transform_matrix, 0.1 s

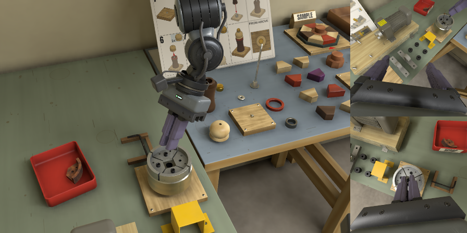R 515 -277 143, 50 4 -87, 9 -100 0, 8. L 611 88 215, 25 -65 -72, -96 -25 -11, 94. Base. Camera 877 140 705, -50 -55 -66, -74 67 0
right matrix: 0.863 0.091 0.497 0.515 0.081 -0.996 0.042 -0.277 0.498 0.004 -0.867 0.143; gripper: 0.008
left matrix: 0.109 -0.963 0.248 0.611 -0.717 -0.249 -0.651 0.088 0.688 -0.107 -0.718 0.215; gripper: 0.094
base: 0.000 0.000 0.000

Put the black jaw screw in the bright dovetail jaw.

right matrix: 0.857 0.129 0.499 0.501 0.111 -0.992 0.066 -0.262 0.503 -0.002 -0.864 0.127; gripper: 0.000
left matrix: 0.109 -0.963 0.248 0.611 -0.718 -0.249 -0.651 0.088 0.688 -0.107 -0.718 0.214
